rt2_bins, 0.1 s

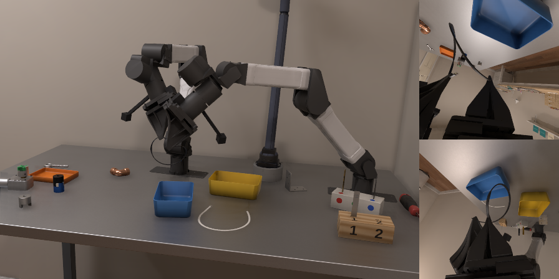R 296 -273 182, 35 53 -77, -93 12 -34, 0. L 357 -217 171, 31 -67 -67, 88 48 -8, 0. Camera 1321 158 434, -94 -26 -23, -28 96 3

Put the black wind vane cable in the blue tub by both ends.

0 129 135 128 126 125 142 255 128 129 128 129 128 128 255
